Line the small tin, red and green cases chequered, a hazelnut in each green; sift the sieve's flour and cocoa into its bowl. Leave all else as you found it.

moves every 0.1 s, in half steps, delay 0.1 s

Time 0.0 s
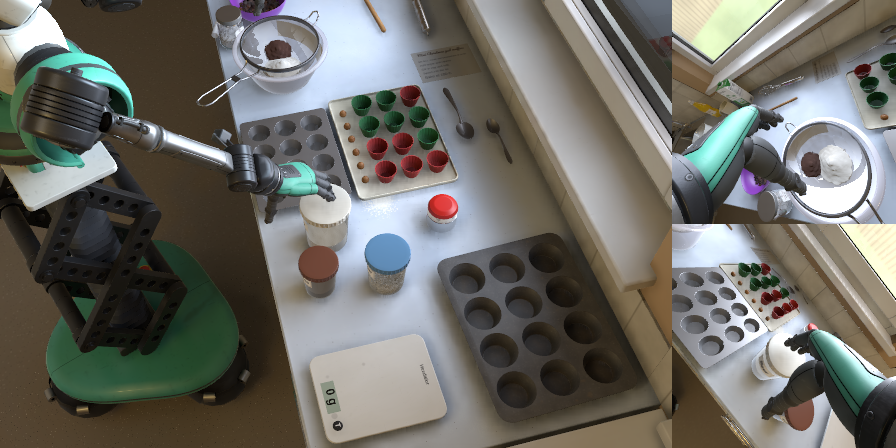C555 R473798473500600500581500558096t515488623i521606624m504606625r487607622l472604602e406688430 L462780600500600500419500441096t515512623i521394624m504394625r487393622l472396602e371776606

hold
R500486500
R500464500
R499448501
R499444501e449502482
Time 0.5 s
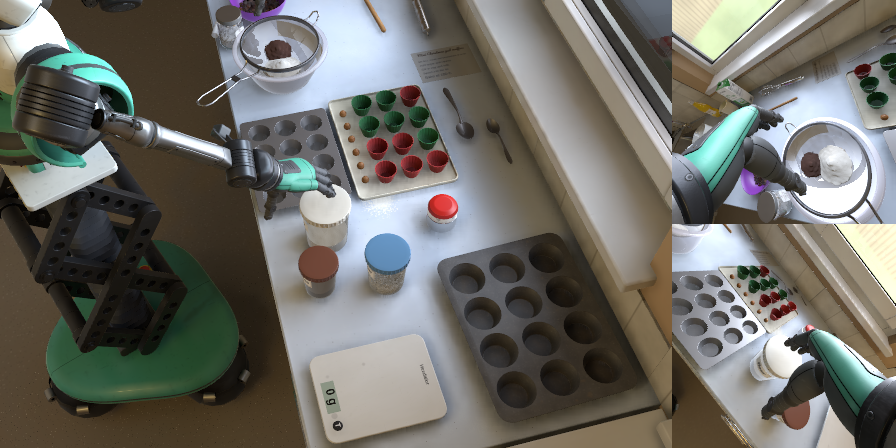C555 R473792473500600500581500558096t515488623i521606624m504606625r487607622l472604602e401686430 L462780600500600500419500441096t515512623i521394624m504394625r487393622l472396602e371776606

R499458499e460514473
Re481512483
R501496499
hold
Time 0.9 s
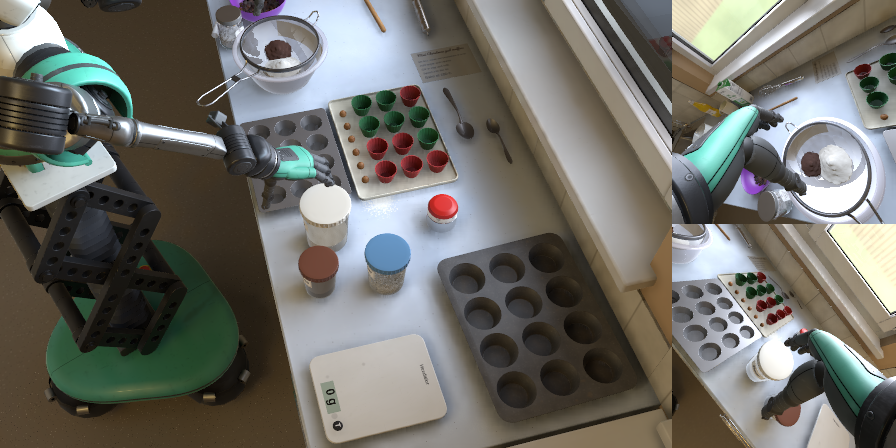C555 R472787473500600501581500558096t515488623i521606624m504606625r487607622l472604602e395688427 L461780599500600500419500441096t515512623i521394624m504394625r487393622l472396602e371776606

hold
hold
B500499499
B500494492
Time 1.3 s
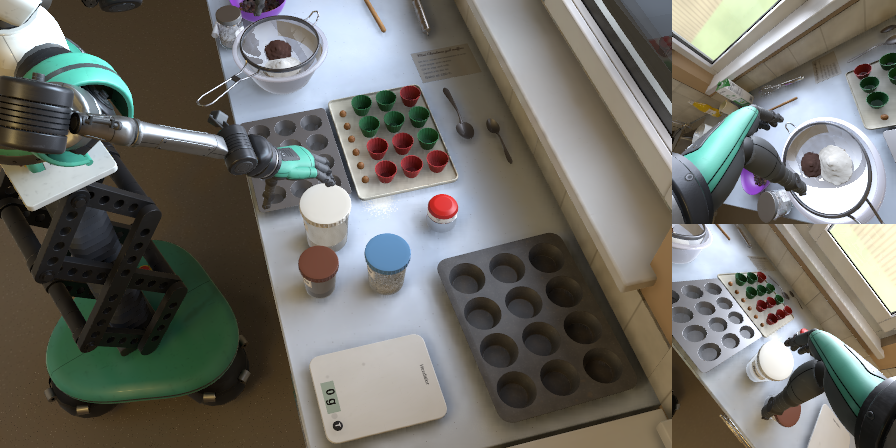C555 R473787473500600500581500558096t515488623i521606624m504606625r487607622l472604602e395688426 L462780600500600500419500441096t515512623i521394624m504394625r487393622l472396602e371776606

B501485479
B501474463
B501464450
B500456440
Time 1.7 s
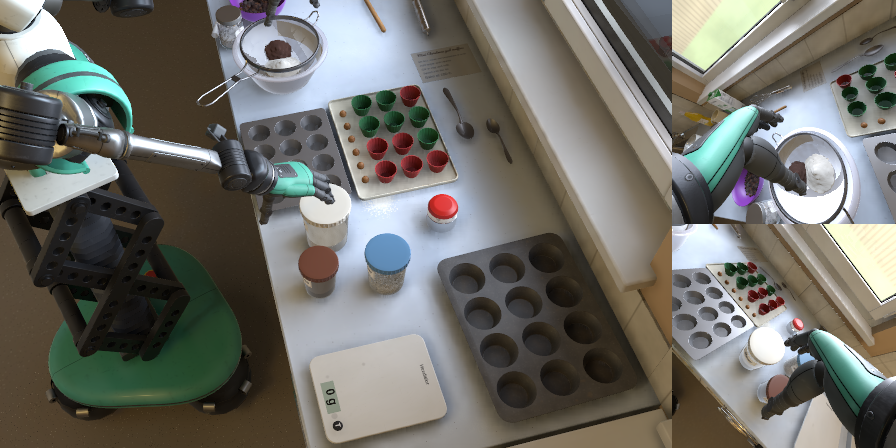C555 R473786455500600500586500550096t515488623i521606624m504606625r487607622l472604602e392687415 L474780582501600500414500449096t515512623i521394624m504394625r487393622l472396602e385776596

B500451432
B500448427
B500447425
B499448426
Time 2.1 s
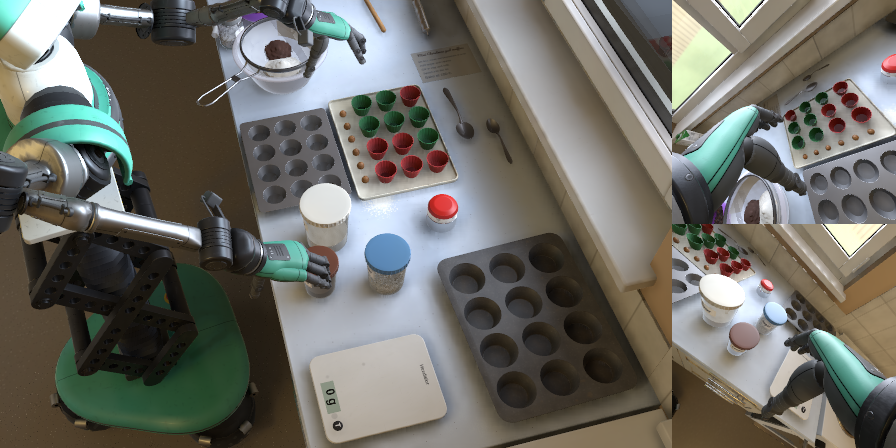C555 R470787412500600501595500532096t515488623i521606624m504606625r487607622l472604602e382688391 L497780536500600500405500468096t515512623i521394624m504394625r487393622l472396602e412776569

B499452431
B500458439
B501465450
B501473463
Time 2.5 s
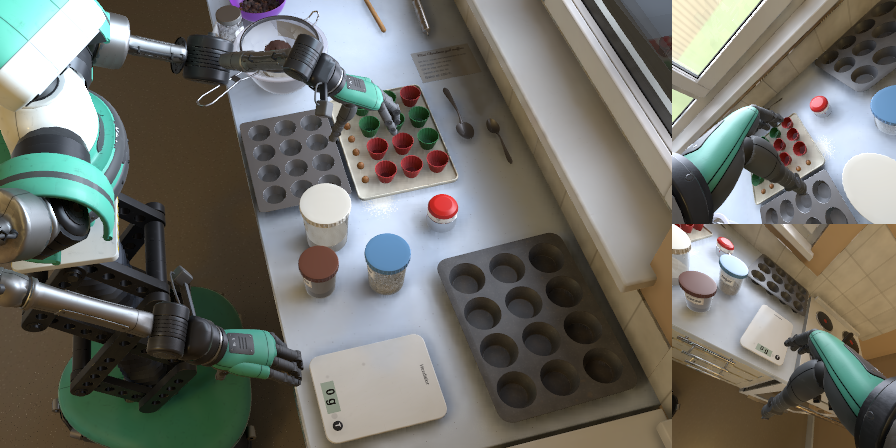C555 R459787376500600501599500514096t515488623i521606624m504606625r487607622l472604602e369688372 L508780494500600501401500485096t515512623i521394624m504394625r487393622l472396602e431776542

B501484478
hold
hold
hold
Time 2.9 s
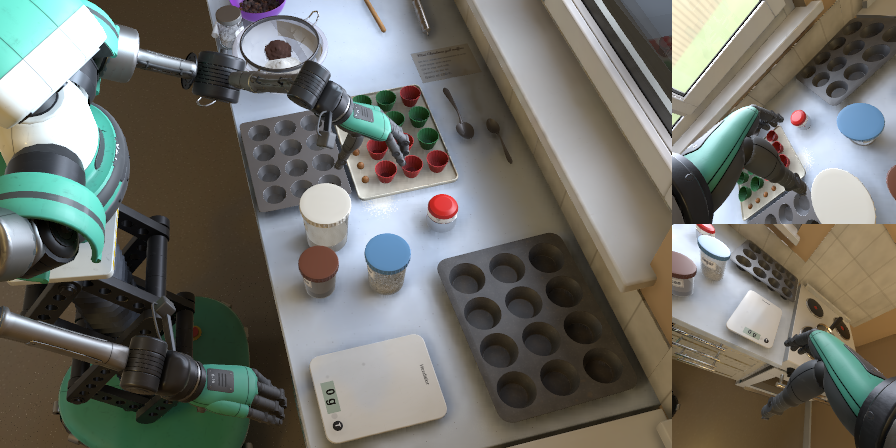C555 R456787370500600501599500510096t515488623i521606624m504606625r487607622l472604602e366688368 L509780485500600501401500489096t515512623i521394624m504394625r487393622l472396602e434776536

hold
hold
hold
hold
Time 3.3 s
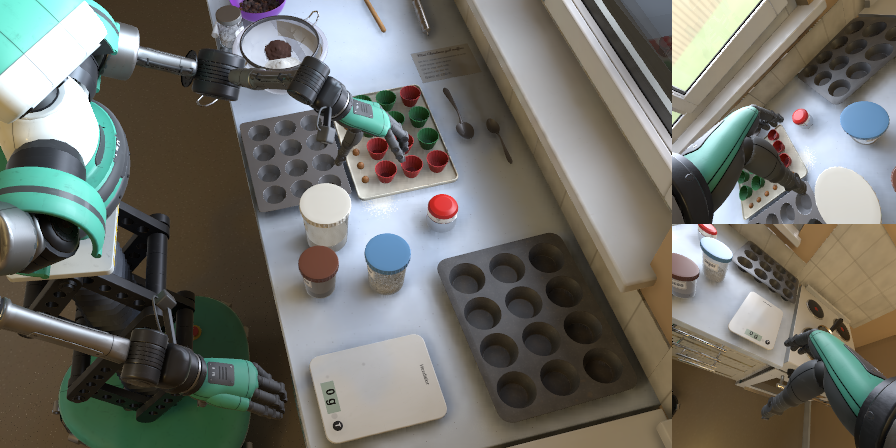C555 R456787370500600501599500510096t515488623i521606624m504606625r487607622l472604602e366687368 L509780485500600500401500489096t515512623i521394624m504394625r487393622l472396602e434776536

hold
hold
hold
Lr500504501
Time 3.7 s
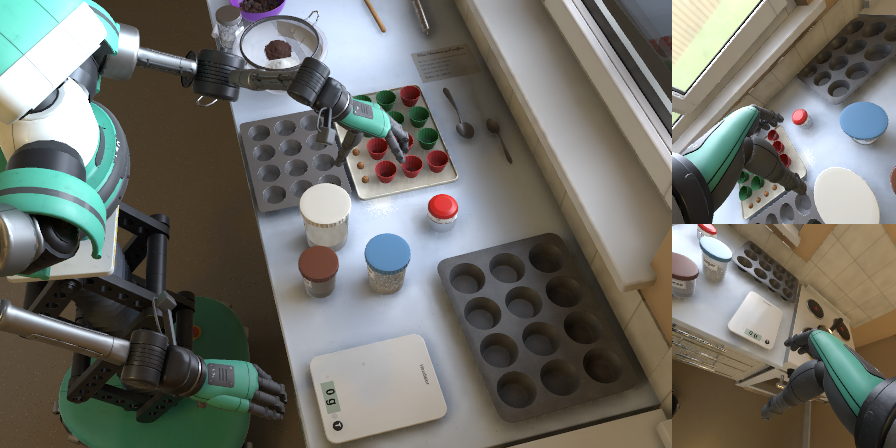C555 R456787371500600500599500510096t515488623i521606624m504606625r487607622l472604602e366688368 L509780486500600500401500489096t515512623i521394624m504394625r487393622l472396602e434776536

Li501500500m501500500r500524499l501512505
Li502500500m502500500r501558481l504543504
Li502500500r502560455l507563481
Lr503538450l506550456
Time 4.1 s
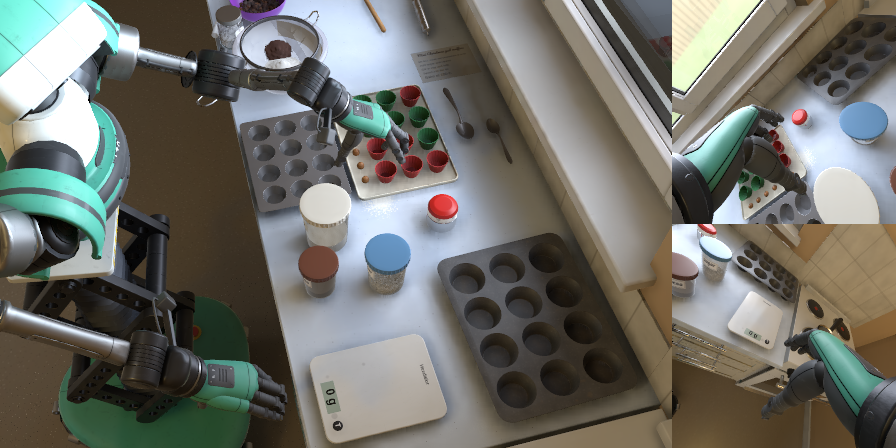C555 R456787370500600501599500510096t515488623i521606624m504606625r487607622l472604602e366688368 L509780485500600500401500489096t515512623i523395624m506394625r488449603l476439605e434776536

Ll503522459
Lr501501489l500502477
Lr500500498l500499491
Lr500500496e502494507
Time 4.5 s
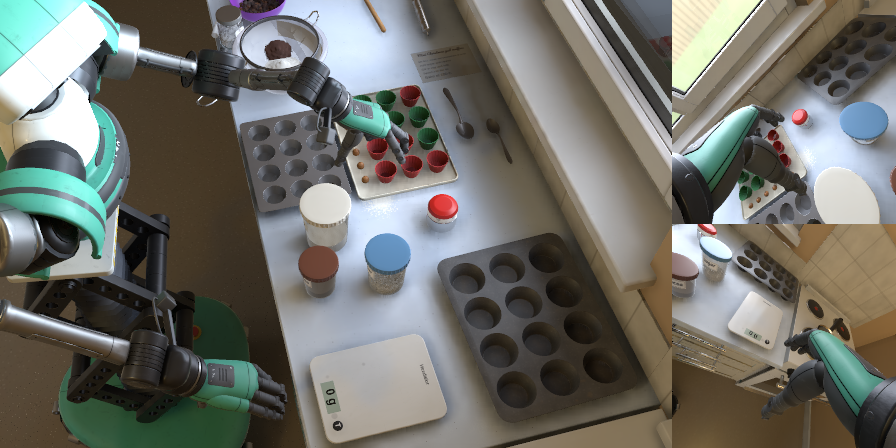C555 R456787370500600501599500510096t515488623i521606624m504606625r487607622l472604602e366688368 L509780486500600500401500489096t515512623i523394624m506394625r490460571l478461563e434776536

Le507476525
Lr500499497e511458542
Lr500500499e513446549
Lr500500499e511442545
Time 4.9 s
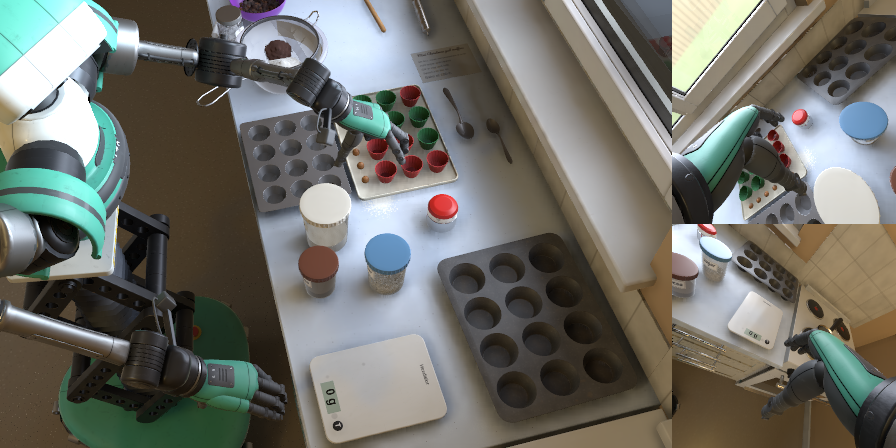C555 R456787370500600501599500510096t515488623i521606624m504606625r487607622l472604602e366687368 L509780485501600500401501489096t515512623i523394624m506394625r490460567l479461560e436768543

Le510440540
Le508442534
hold
hold
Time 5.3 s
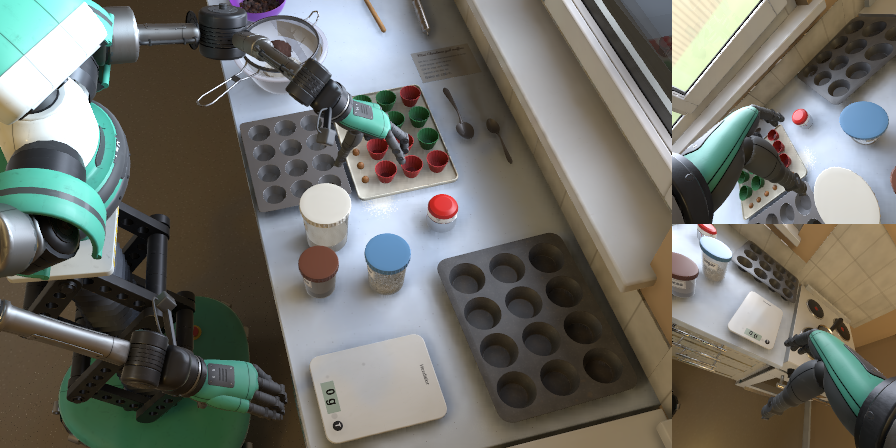C555 R456787370500600501599500510096t515488623i521606624m504606625r487607622l472604602e366688368 L509780486501600500401501489096t515512623i523394624m506394625r490460566l479461560e438758550

hold
hold
L498500520500506500500t500496501i501507501m500504500
L497500543500514500500t500490501i501513501m500510500
L499500574500522500500t500489501i500514501m500512500e467504567
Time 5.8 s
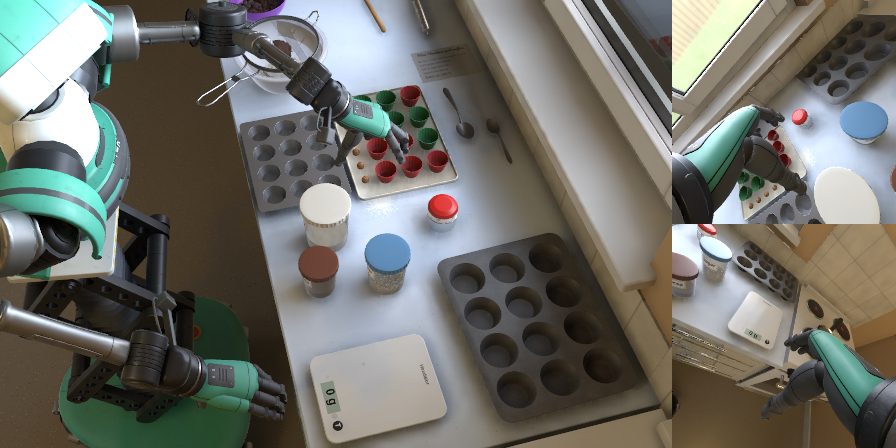C555 R456787370500600501599500510096t515488623i521606624m504606625r487607622l472604602e366688368 L509780488500600500400500492096t515510624i524399625m506396625r490460566l479461560e436759554

L497498594500530500500t500487500i500512500m500512500e457500582
L497498606500534500500t500488500i500510500m500512500e447500587
L496500611499534501500t500494500i500504500m500510500
L497498609499534501500t500494500i500503500m500505500
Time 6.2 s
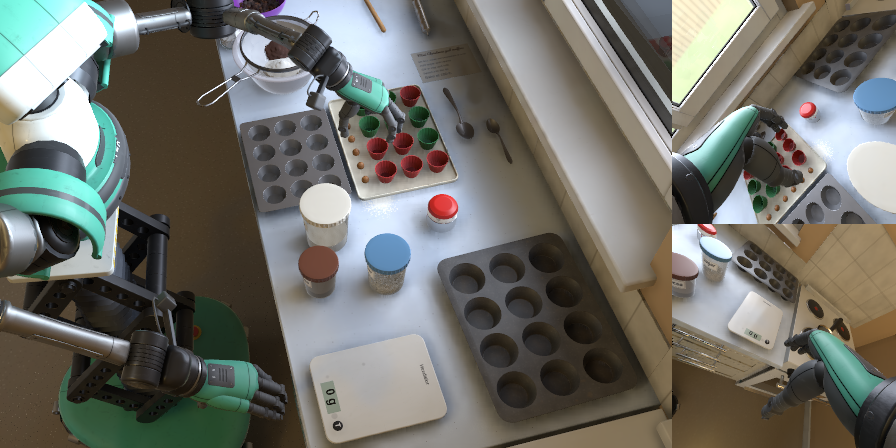C555 R456787370500600501599500510096t515488623i521606624m504606625r487607622l472604602e366688368 L508780507501600500401500513066t515494624i524415626m506412625r490460566l479461560e426759570

L495500608500536500500m501500500l500500499
L497500609500536500500t500490500i500505500m500502500r500500498l500499498
L497500609500536500500t500499500i500501500m500501500r499500500l501500500
L498502599500536500500t500493500i500504500m500505500r500500499l501500499
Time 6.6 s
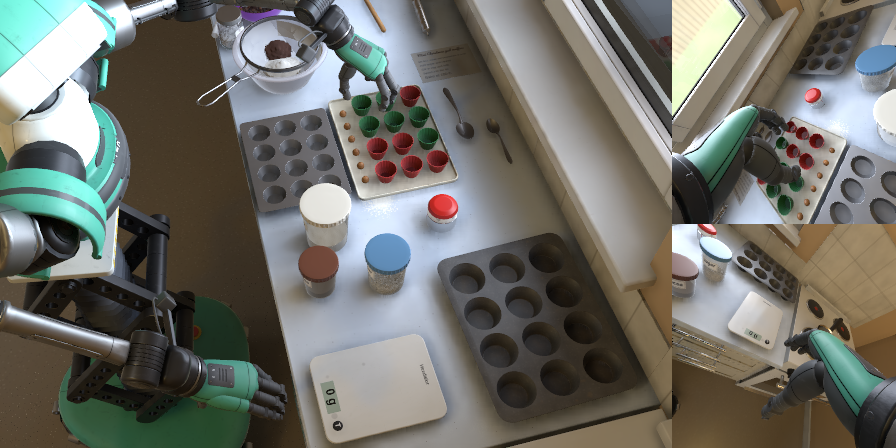C555 R456787370500600501599500510096t515488623i521606624m504606625r487607622l472604602e366688368 L507780530500600500407500538056t515487624i524418626m506415625r490460565l478461559e415759581

L497506591500536500500t500503500i500498500m500501500r500500501l500500501
L497516582500532500500
L496530577500526500500i500498500
L497552570500516500500e482506511
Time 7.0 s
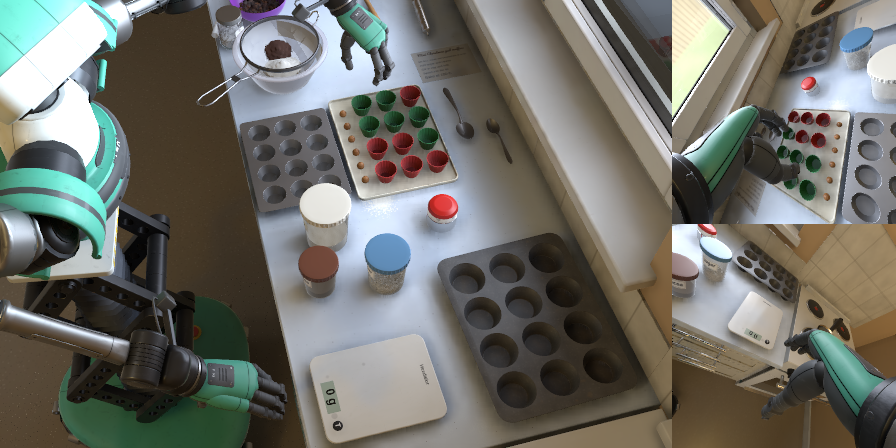C555 R456787370500600501599500510096t515488623i521606624m504606625r487607622l472604602e366688368 L507783548500600500419500559057t515489624i524417626m506417625r490460566l478461560e411759584

L498570562e481510510
L499586547
L499590534
L499594526
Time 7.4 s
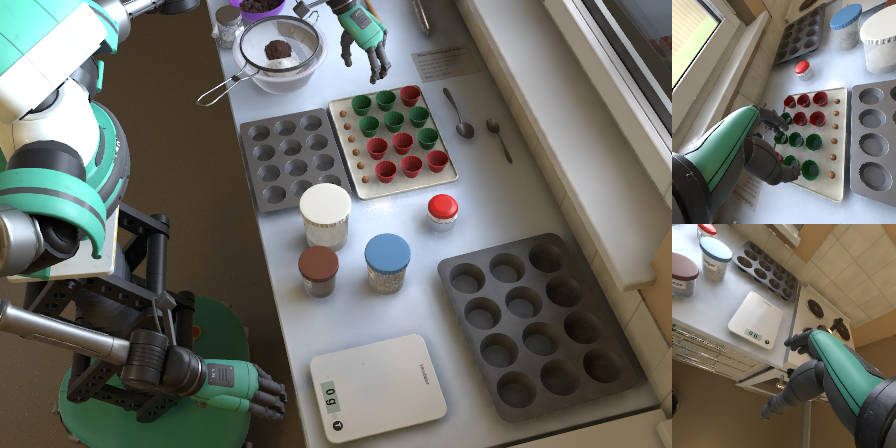C555 R456787370500600500599500510096t515488623i521606624m504606625r487607622l472604602e366687368 L506798560500600500422500563058t515490624i524417626m506417625r490460566l478461560e407763585

L499590523
L498582520
L498566517
L499540510
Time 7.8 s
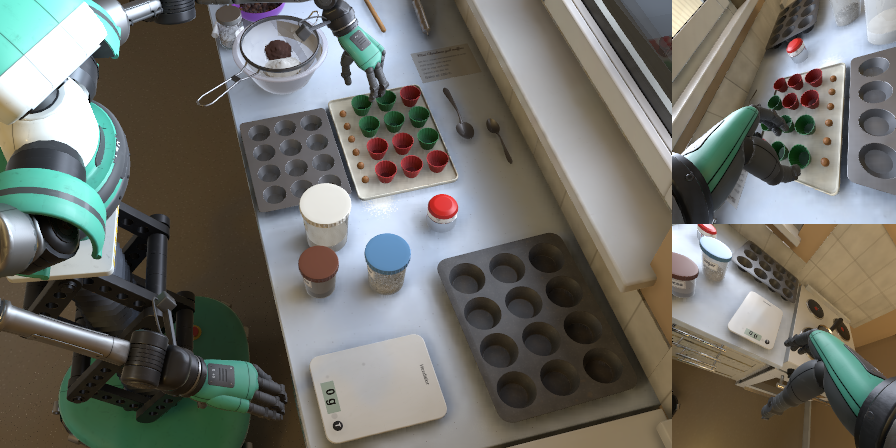C555 R456787370500600501599500510096t515488623i521606624m504606625r487607622l472604602e366688368 L506816565500600500422500562058t515490624i524417626m506417625r490460566l478461560e406768584

L500516503
hold
hold
hold
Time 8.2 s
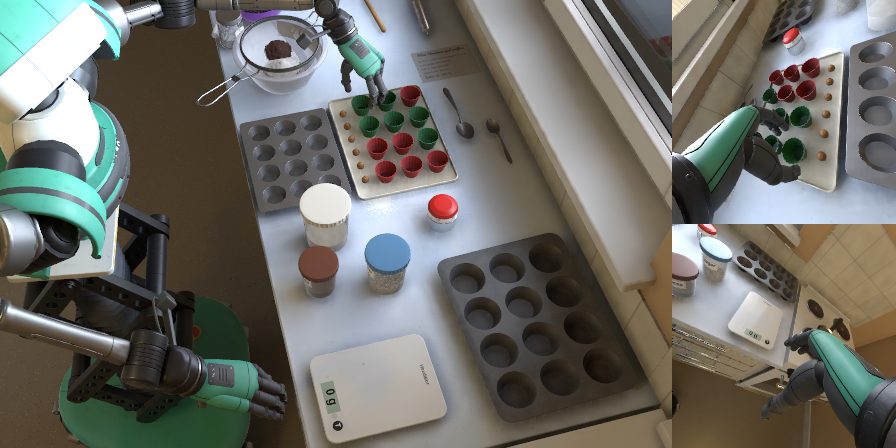C555 R456787370500600501599500510096t515488623i521606624m504606625r487607622l472604602e366687368 L506819566500600500422500562058t515490624i524417626m506417625r490460566l478461560e406769583

hold
L504510504
L507520507
L506526505
L501526501t500497500i500503500m500503500
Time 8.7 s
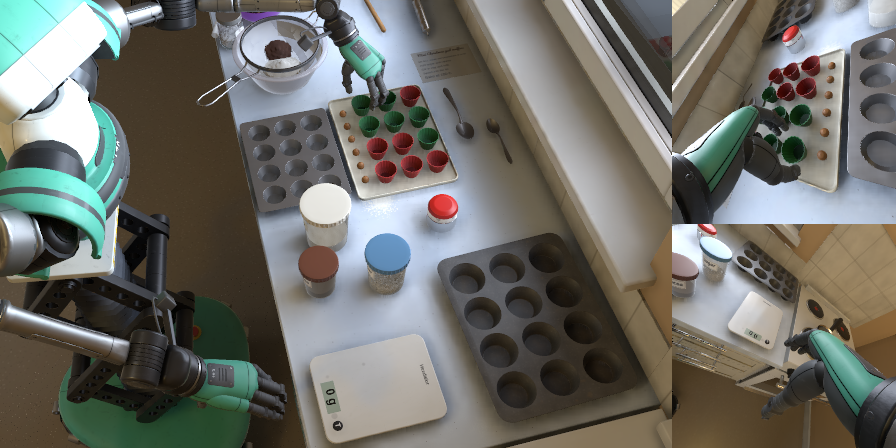C555 R456787370500600500599500510096t515488623i521606624m504606625r487607622l472604602e366687368 L507822567500600500422500562058t515490624i524417626m506417625r490460566l478461560e407770582

L500518500t500494500i500505500m500505500
L500508500m500505500
Lt500495500i500505500m500505500
Lt500496500i500505500m500504500
